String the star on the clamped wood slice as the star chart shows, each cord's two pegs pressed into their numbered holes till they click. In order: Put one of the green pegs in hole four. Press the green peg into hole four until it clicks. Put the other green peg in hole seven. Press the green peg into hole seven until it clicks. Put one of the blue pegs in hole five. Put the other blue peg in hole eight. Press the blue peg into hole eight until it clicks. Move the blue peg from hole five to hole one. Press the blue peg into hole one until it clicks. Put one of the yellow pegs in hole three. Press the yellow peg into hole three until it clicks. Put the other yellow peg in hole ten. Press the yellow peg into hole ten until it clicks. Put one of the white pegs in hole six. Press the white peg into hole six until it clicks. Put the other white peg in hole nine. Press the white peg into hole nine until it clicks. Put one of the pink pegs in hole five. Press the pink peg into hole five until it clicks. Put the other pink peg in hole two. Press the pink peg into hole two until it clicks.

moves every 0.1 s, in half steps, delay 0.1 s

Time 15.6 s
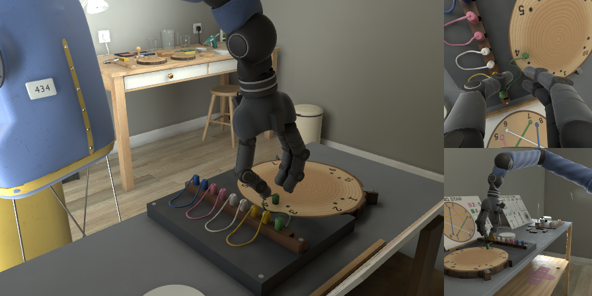C522 R522583405517598509588481544019t500478677i515520679m485520678e417473342

R506510423492500518500e527496520
R504520460492500518500
R501512487
hold
hold
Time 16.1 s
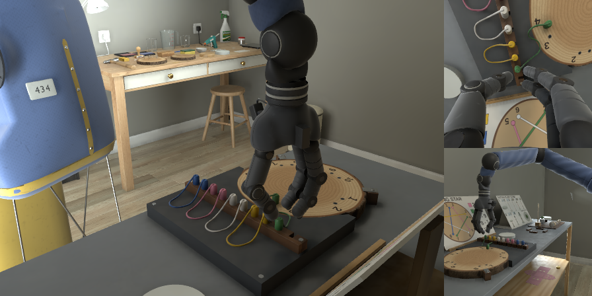C522 R523585388503600504590496544019t500478677i515520678m485520678e422471346

R498498501498500501500
R501500502
R501508504
R499516503
R498522501498500501500
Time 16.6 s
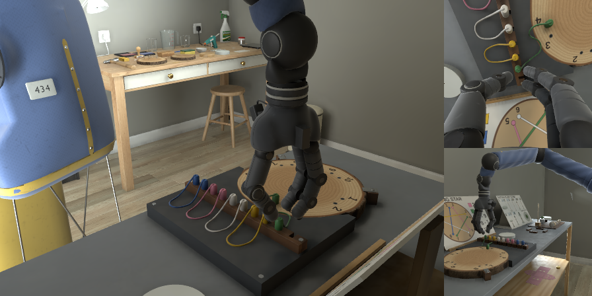C522 R523587388502600503590497544019t500478677i515520678m485520678e423472346

R499522503t500505500i500496500m500496500
R499518503t500506500i500495500m500495500
R499512503t500506500i500495500m500495500
Rt500506500i500495500m500495500
Rt500506500i500495500m500495500
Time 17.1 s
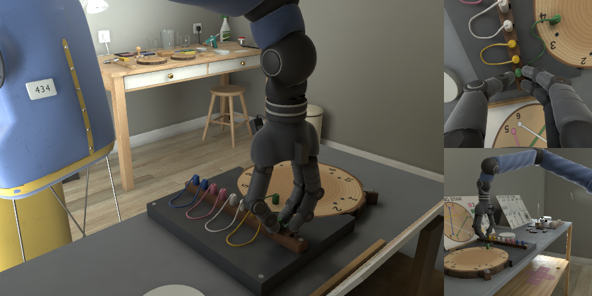C522 R523592388502600502590497544009t500484677i515515678m485515678e424475346

Rt500501500i500499500m500495500
R501498502t500500499i500500499m500495500
Rm500495500
Rm500495500
Rm500494500
